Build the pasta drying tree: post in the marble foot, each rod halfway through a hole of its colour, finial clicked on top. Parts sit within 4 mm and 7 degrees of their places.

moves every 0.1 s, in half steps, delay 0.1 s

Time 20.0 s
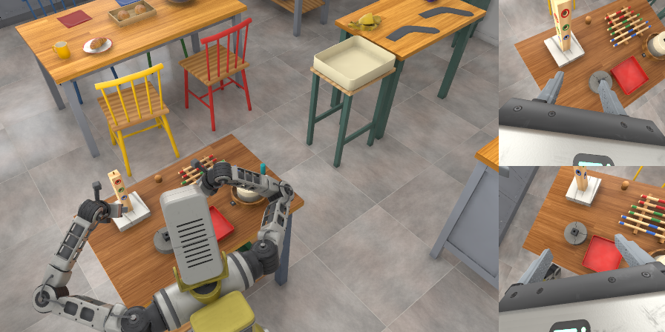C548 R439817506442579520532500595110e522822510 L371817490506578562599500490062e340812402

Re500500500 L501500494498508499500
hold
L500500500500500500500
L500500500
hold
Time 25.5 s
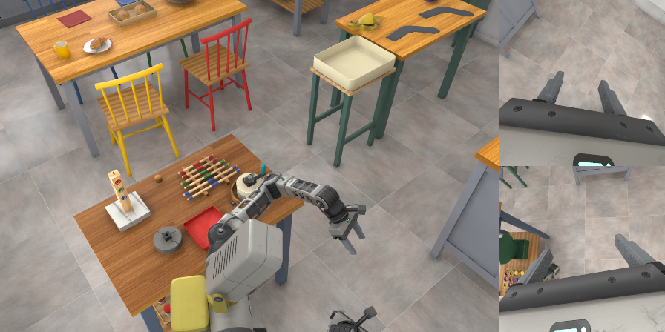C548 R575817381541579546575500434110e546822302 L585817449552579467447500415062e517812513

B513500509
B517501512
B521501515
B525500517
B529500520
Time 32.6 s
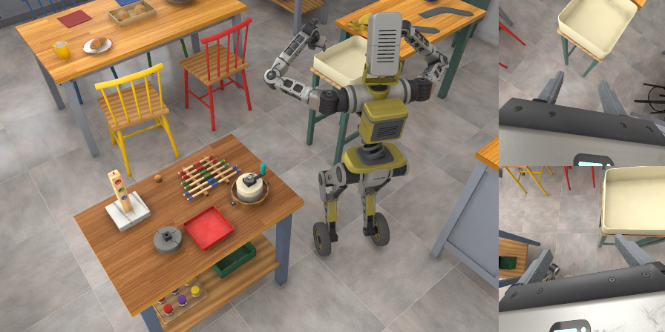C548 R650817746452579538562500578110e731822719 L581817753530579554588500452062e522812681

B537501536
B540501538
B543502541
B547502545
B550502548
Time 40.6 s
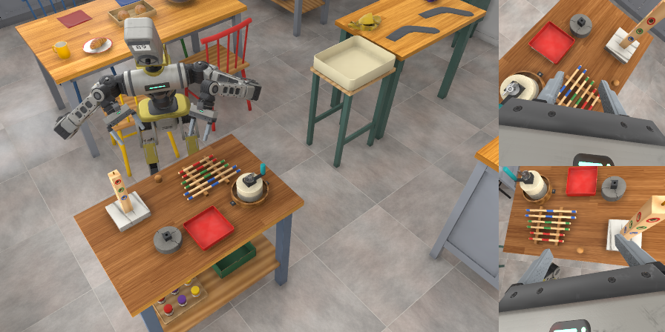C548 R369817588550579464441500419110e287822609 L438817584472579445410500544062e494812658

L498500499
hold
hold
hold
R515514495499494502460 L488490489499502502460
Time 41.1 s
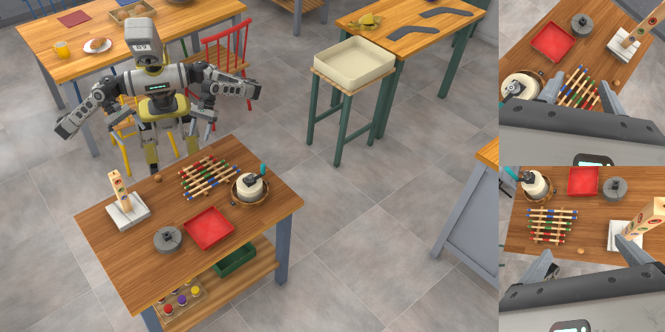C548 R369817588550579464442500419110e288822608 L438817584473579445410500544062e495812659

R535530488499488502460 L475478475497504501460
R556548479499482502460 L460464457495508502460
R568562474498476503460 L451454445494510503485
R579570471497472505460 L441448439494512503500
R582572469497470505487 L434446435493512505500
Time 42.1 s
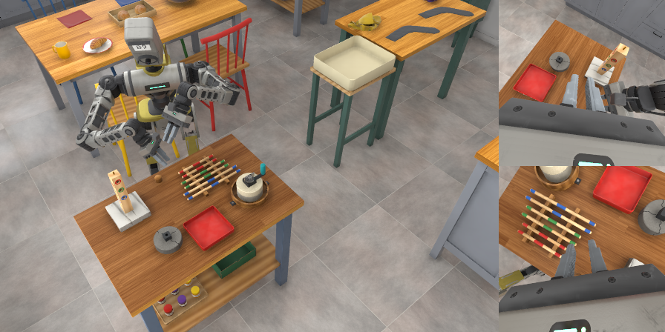C548 R403848575555582485483493402023e310835603 L409797557458571444420500560014e469801637

R568568477494462503500 L403502452491514508500
R560560479494460503500 L401516460491514508500
R552554481494460503500 L401528467492514507500
R544550484492462502500 L404538475492514507500
R537544487492462502500 L405546481492514507500
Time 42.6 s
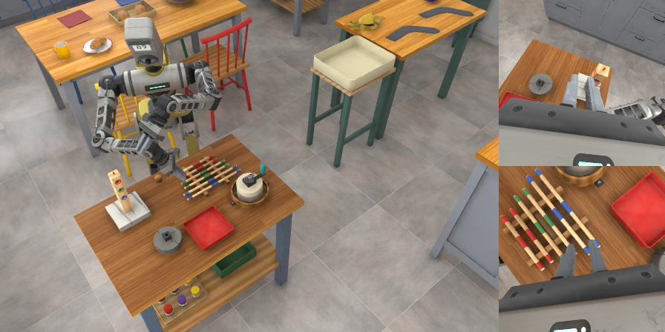C548 R420865569555583501519488403023e327838602 L383800546446564445429500570014e450800629

R533538491492460502500 L408554484493512508500
R527534492492462502500 L410556488494512506500
R519530495493464501500 L419552493494510506500
R514526496493468501500 L430544494494508506500
R511518497496476500500 L449534496497506505500
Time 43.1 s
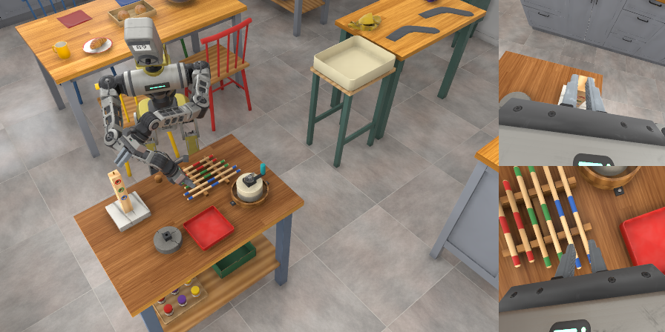C548 R427874567552585513549483414023e341836604 L361813543437558448436500577014e435808626

R508512498496484500500 L467524497499504502500
R504506498498492499500 L485510498
L496502500500502500500
R500500500500500500500 L500500500
L500500500
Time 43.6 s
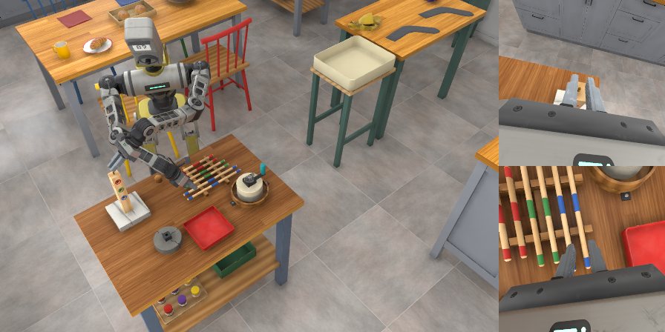C548 R428877567550585517560481422023e347834605 L353818543434556450439500580014e430811625

R500504500 L500502500
R509518500 L500514500
R517536503 L500526500
R520546505 L502532501
R519548504 L500530500
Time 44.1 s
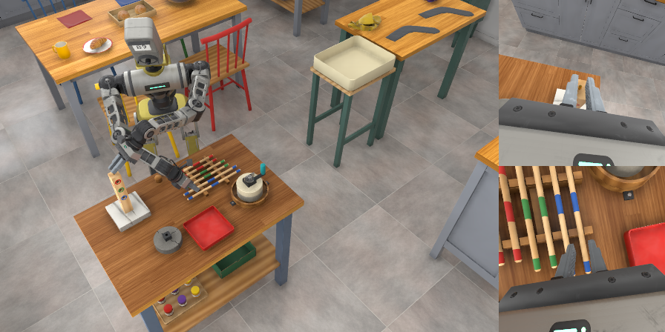C548 R430882567550585517560481422023e349835606 L353822543434556450439500580014e430813625

R516540500 L500528500
R512532500 L500524500
R507518499 L502522501
hold
R499502497
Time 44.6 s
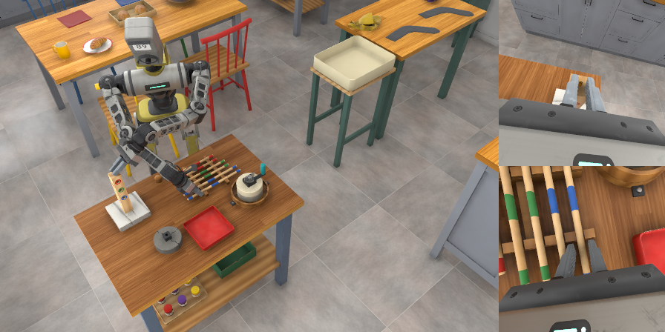C548 R434890568550585517560481422023e356836609 L353825543433554449439500580014e432816625

R499500497500502500476
R499502497
hold
hold
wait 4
R499504497
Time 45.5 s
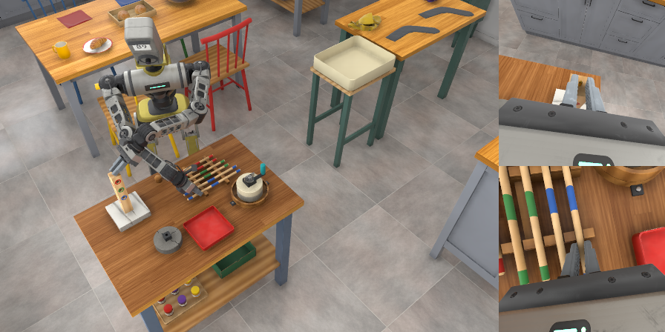C548 R434890567550585517559481422010e355836609 L353825543433554449440500580014e432816625

hold
hold
hold
R499504497e506506506
Re510510506
Re511512509
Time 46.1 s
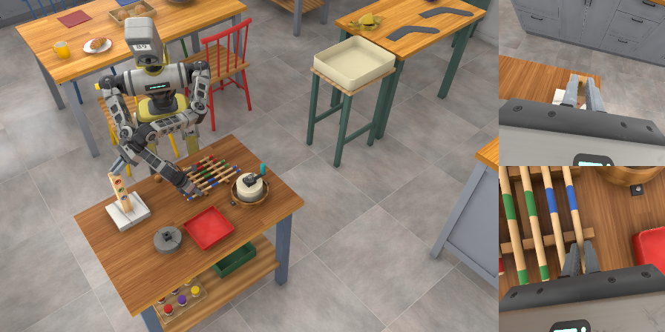C548 R434890567550585517559480422010e356837609 L353825543433554449440500580014e432816625

hold
Re511512509
hold
L502522497
hold
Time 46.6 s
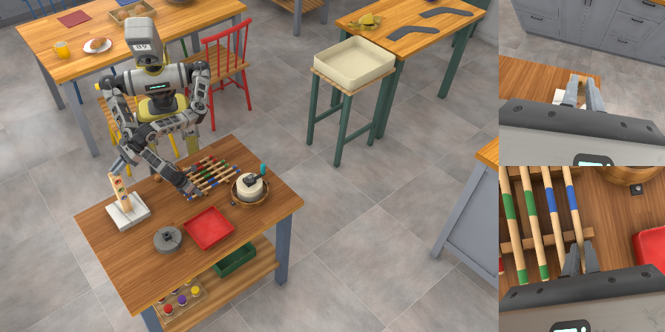C548 R433890567550585517559481422010e358839612 L353825543433554449440500580014e432816625

hold
R497484501e496508502
R493464508e482518499
R482450520502506501500
R467454534505512503500
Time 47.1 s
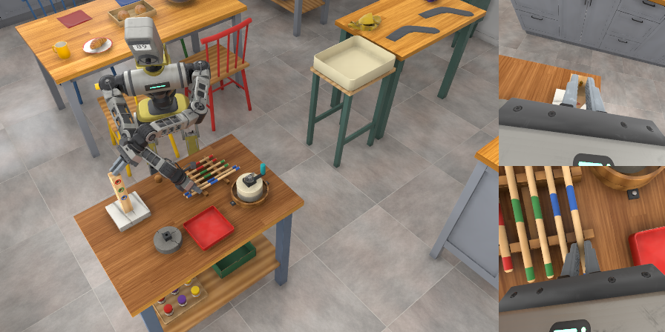C548 R433885569550585516559481421010e356841612 L353825543433554449440500580014e432816625

R451464546507520504500
R441476559507524504500
R434484568510528503500
R426488573511532504500e429564531
R423488576514534503500e434560539
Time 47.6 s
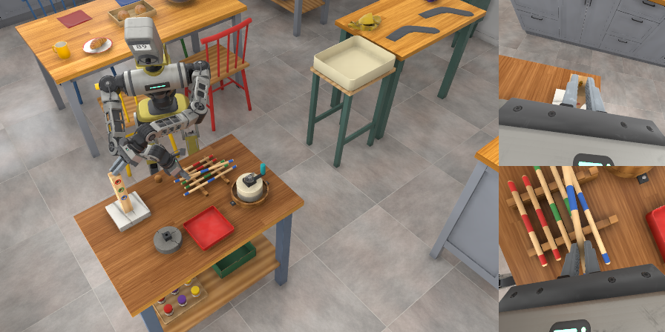C548 R418877583550586510541487410010e338857613 L353825543433554449440500580014e432816625

R421488575514536503500e427546535
R418488571514536503500e414528525
R414490566512536502500e402510518
R410490557513536501500e396498517
R409488547516536500500e395490519
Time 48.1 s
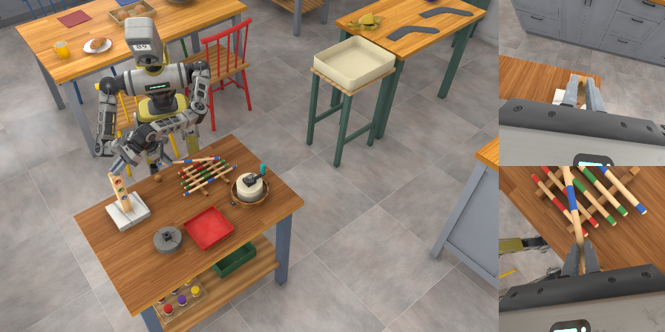C548 R396873602550587502509497400010e316867621 L353825543433554449440500580014e432816625

R408488537516536500500e403490530
R405488529514536499500e409492543
R402488518514538496500e408490553
R399488507514538496500e405484559
R396488496514536496500e405474566
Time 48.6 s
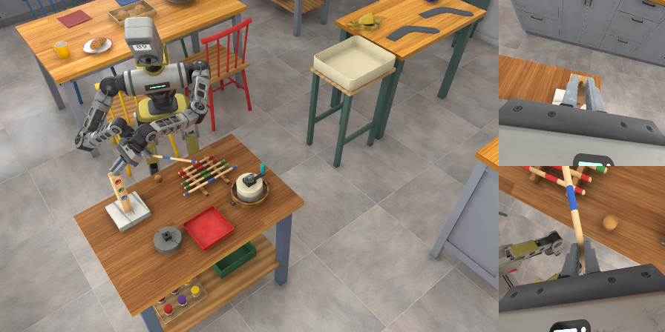C548 R373870610551586496478508403010e290865631 L353825543433554449440500580014e432816625

R394486488514536496500e407466574
R393486478512538495500e417462582
R392488471510536494500e435470583
R391488466510536494500e458486578
R391488461510536494500e480502567
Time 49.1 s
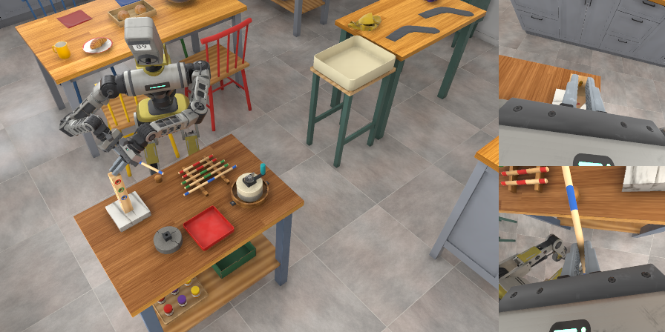C548 R342866606552584486445520419010e268857651 L353825543433554449440500580014e432816625

R394488460509534492500e494510554
R401490464508532493500e499512538
R417492469506528494500e501508526
R440496475505520496500e501506514
R462498483504514498500
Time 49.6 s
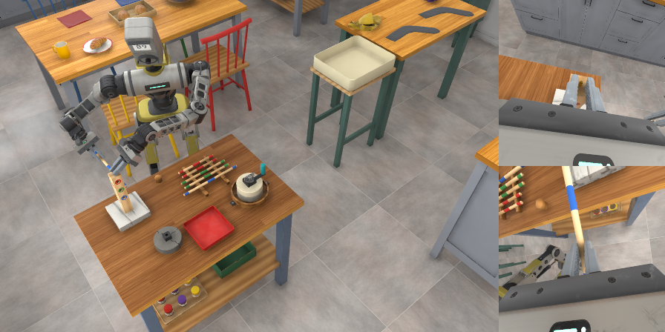C548 R319863598552583478428529437010e265858664 L353825543433554449440500580014e432816625

R483500490
R496502495501502498500
R499502497
hold
R503500495
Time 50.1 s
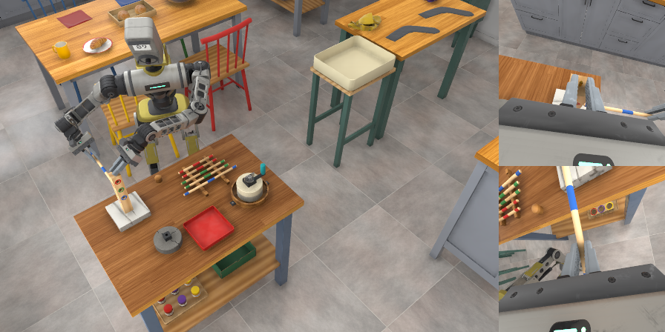C548 R314862596552582476424531442010e265859665 L353825543433554449439500580014e432816625

R512500484
R519500474
R521500471
R523500467
R530502455
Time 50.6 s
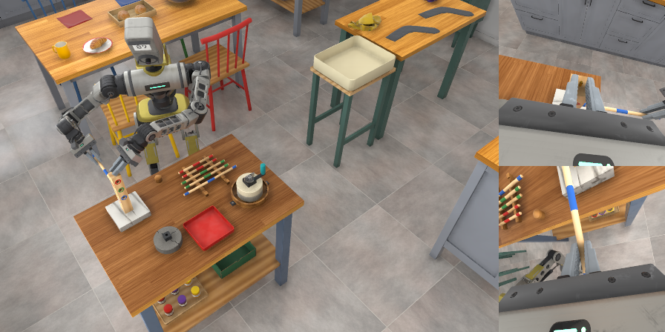C548 R318862592552582476424531442010e264856660 L353825543433554449439500580014e432816625

R541502445498498499500
R548500435
R554500429e526488423
R556500426e544504419
R556500426
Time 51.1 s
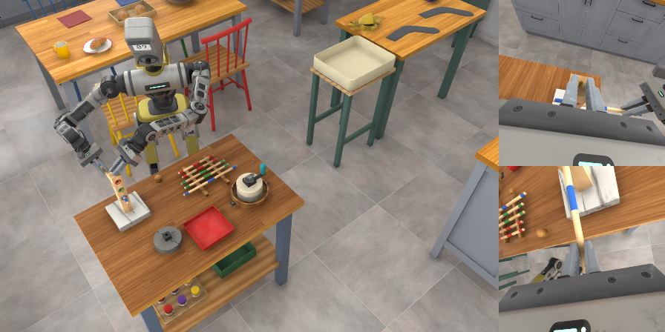C548 R330862576552582477425531442010e266850645 L353825543433554449439500580014e432816625

R555500428
R550500436
R537500452
R522500469
R511500485
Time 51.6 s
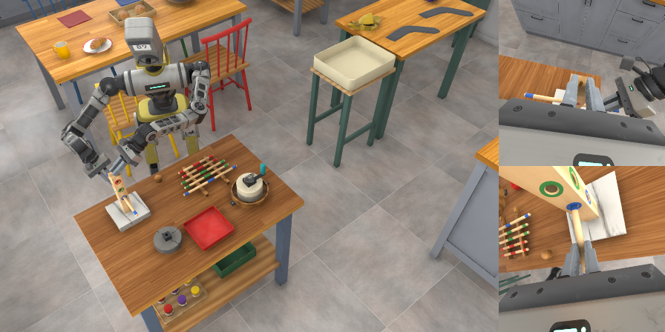C548 R342862561552582476425531442010e279852627 L353825543433554449439500580014e432816625

R505502496501500498513
R501502498
hold
hold
hold
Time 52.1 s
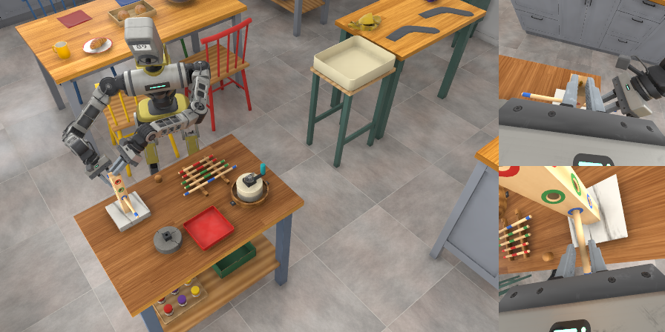C548 R343862560552582477425531442023e281852626 L353825543433554449439500580014e432816625

hold
hold
hold
hold
R489484503
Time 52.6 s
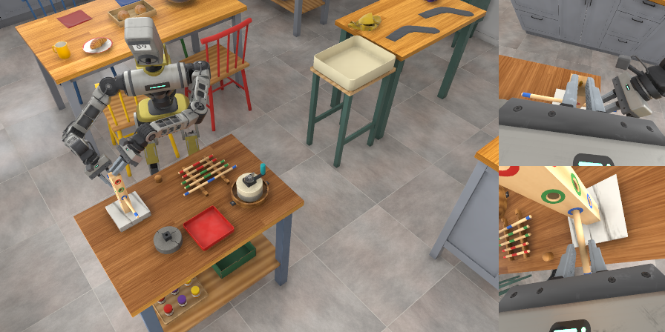C548 R343862560552582477425531442023e280852626 L353825543433554449439500580014e432816625

R479466509
R478462518497496501500
R491474527498490503500
R512490536497480505500
R532504546494472506500
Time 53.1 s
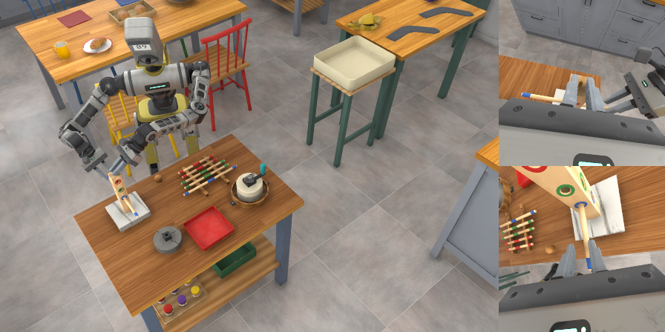C548 R339854565552582478427529438023e277849627 L353825543433554449440500580014e432816625

R545516555493466508500e508514502
R550520558491462508500e513518501
R552522557491462508500
R554524558492462507500
R554522558491462504500
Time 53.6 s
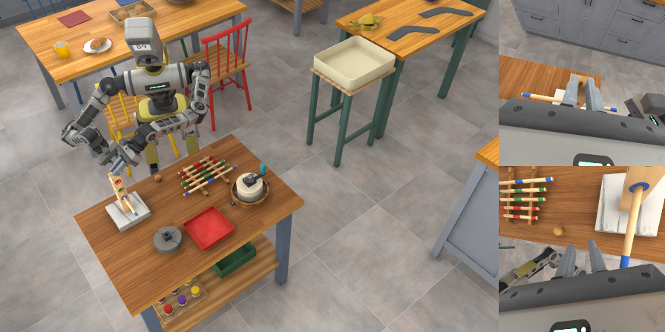C548 R352859580551585488449519416023e279851627 L353825543433554449439500580014e432816625

R552522557489462503500
R552522559488462505500
R552522557489462503500
R553520553489462503500
R556520548489462503500
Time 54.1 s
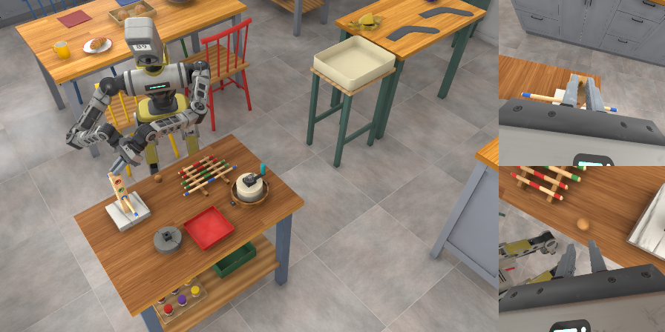C548 R366864596551586497482507402023e284855626 L353825543433554449439500580014e432816625

R559520538488462500500
R560522527489464499500
R565522516489464499500e555518481
R569520505489462499500e561514477
R570520489488462498500e565506475
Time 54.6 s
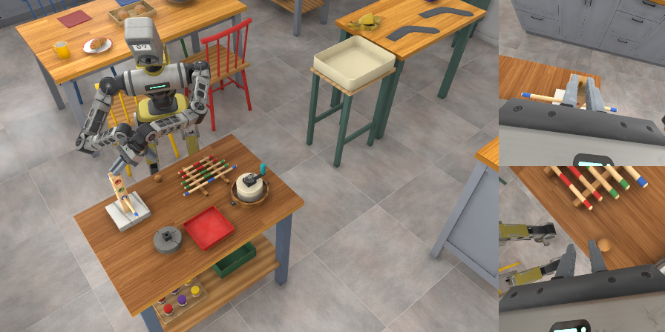C548 R383870604550586505516496401023e295860622 L353825543433554449439500580014e432816625

R574520475488462498500
R580520460489462496500
R582520448490464494500
R576518442490468494500
R569514440491472495500
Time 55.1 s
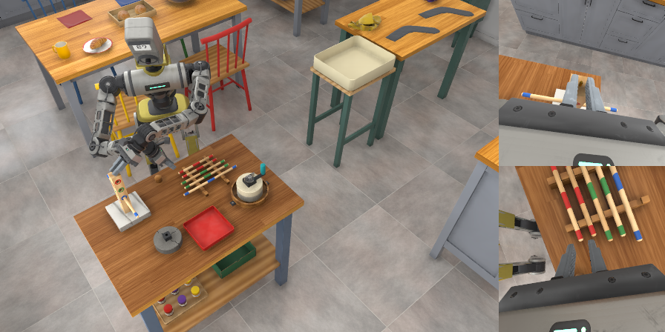C548 R403875595549586514548486414023e314859614 L353825543433554449439500580014e432816625

R549510450494480494500
R532508463498488496500
R514504480
R505502491498498499500
hold
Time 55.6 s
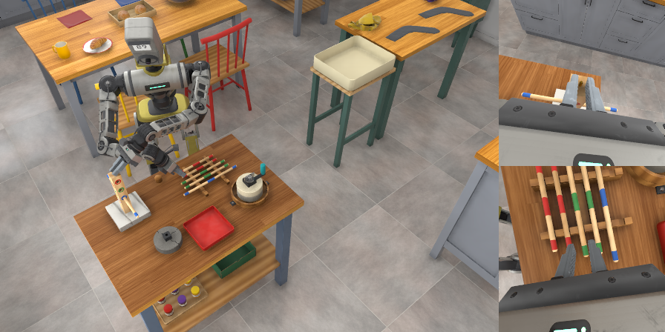C548 R413877586550585517559481422023e326854610 L353825543433554449439500580014e432816625

hold
R507520499
R517538503
R520550505
R519548504
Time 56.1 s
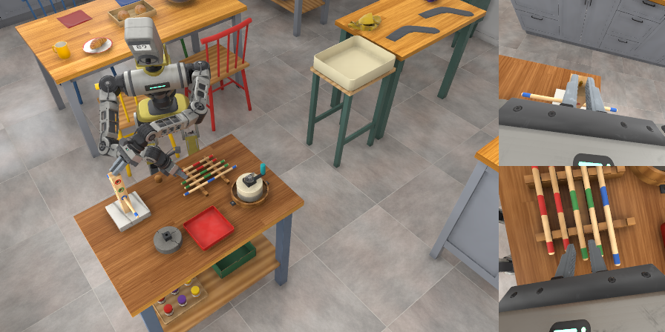C548 R415882587550585517560480422023e327855610 L353825543433554449439500580014e432816625

R516542500
R513534498e514514512
R505522498
R501508498
hold
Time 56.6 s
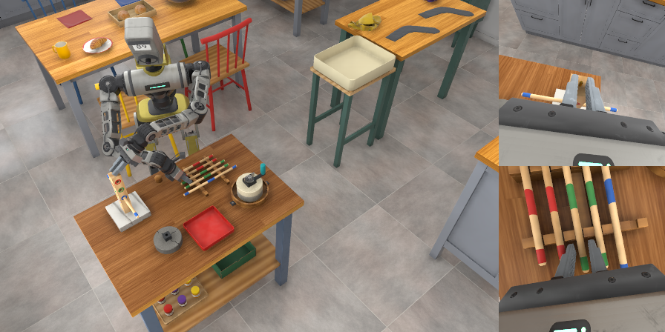C548 R418890587550585517560480422023e330858613 L353825543433554449439500580014e432816625

R499500497500502500476
hold
hold
R500502500
hold
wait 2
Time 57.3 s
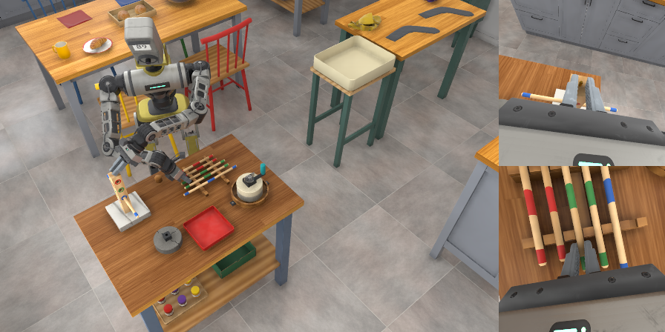C548 R418890587550585516559480422010e330858613 L353825543433554449440500580014e432816625

R497484501
R491462504502500501500
R473444510503508502500
R454442516505518503500
R436452519509528505500
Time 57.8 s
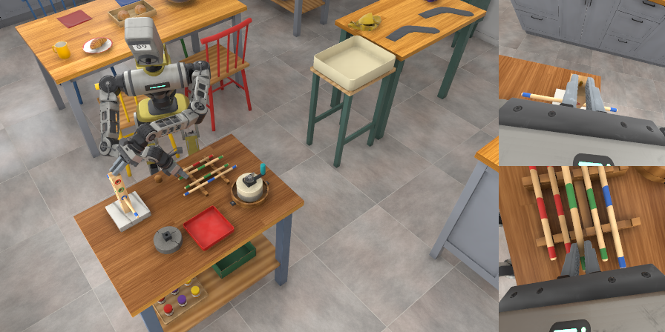C548 R415881589550585515556482419010e328857612 L353825543433554449440500580014e432816625

R426466520511532504500
R421474522511534504500
R421478522511536504500e435514521
R422480520511536504500
R422480520514536503500
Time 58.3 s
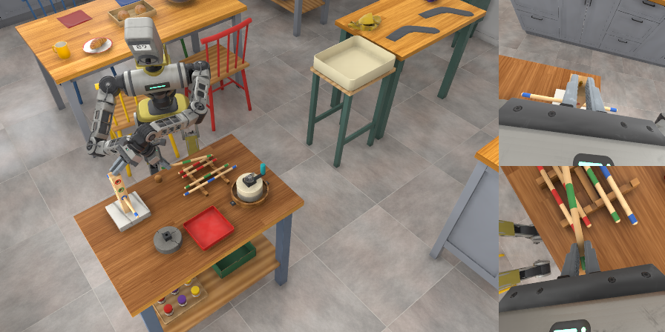C548 R395872595550586507529491405010e310859615 L353825543433554449440500580014e432816625

R420478519514536503500
R423478518513536501500
R423480518512536500500
R422480520512536500500
R421478517513534501500
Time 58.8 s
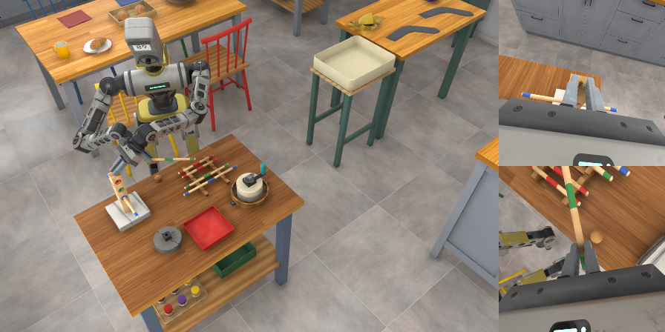C548 R374866600550586500495502400010e292858622 L353825543433554449440500580014e432816625

R421478513514534499500e434484543
R422478508513536498500e435480550
R422478504511536497500e432472556
R421478497511536497500e431466557
R420478491512536495500e439466559
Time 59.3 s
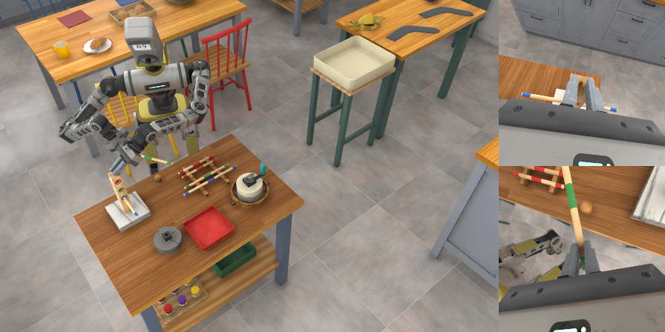C548 R353860604551586492463513408010e274853635 L353825543433554449440500580014e432816625

R418478486512534495500e449472561
R420478480510534494500e462486559
R419478472510536494500e477500549
R419478468508536493500e493512537
R424480464508534493500
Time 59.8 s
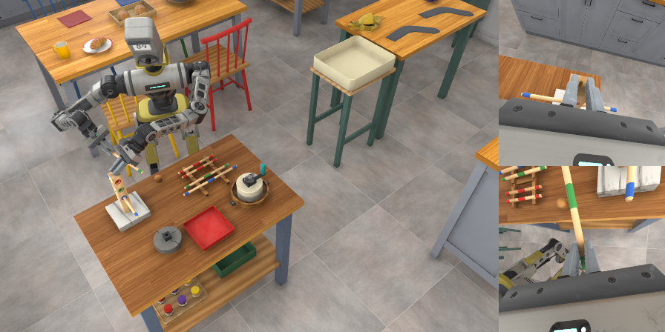C548 R331853599551584484437524426010e262847650 L353825543433554449440500580014e432816625

R433484464508530493500
R451488470505522496500
R466492479502514497500
R484498488
R494500494
